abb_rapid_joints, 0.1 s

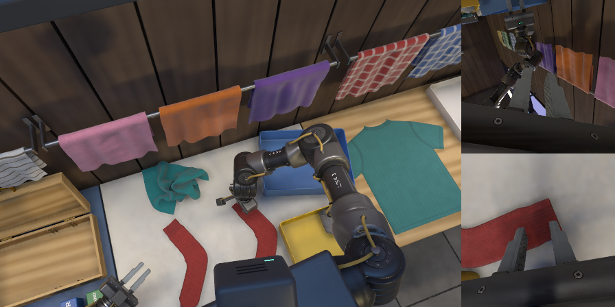R joints 63 22 -110 90 -60 -24 56, 422 -170 36, 0 0 -100, 98 17 0, 31. L joints -21 23 14 101 -71 27 161, 316 211 189, 42 -91 1, 83 39 39, 19. Torso joints 880. Camera 111 17 1284, 38 -17 -91, -39 -92 0
T_ROB_R: MoveAbsJ [63.4,22.1,-109.8,90.3,-59.5,-24.4,55.8], vmax, fine, tool0;
T_ROB_R: g_MoveTo 30.6;
T_ROB_L: MoveAbsJ [-21.3,23.2,13.6,101.2,-70.7,27.0,160.5], vmax, fine, tool0;
T_ROB_L: g_MoveTo 18.6;
Set_torso [880.4];

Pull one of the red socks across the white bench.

T_ROB_R: MoveAbsJ [63.0,21.4,-111.4,88.0,-57.2,-23.7,54.4], vmax, fine, tool0;
T_ROB_L: MoveAbsJ [-21.3,23.2,13.6,101.0,-70.7,27.1,160.4], vmax, fine, tool0;
